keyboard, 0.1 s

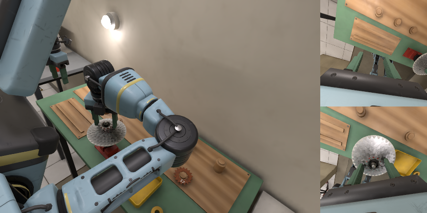R -155 492 493, 1 100 0, 99 -1 -13, 59. L -386 431 683, 1 100 0, 83 -1 -55, 60. Base. Camera 652, 6 62 78, 100 -10 0

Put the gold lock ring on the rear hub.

R> r5
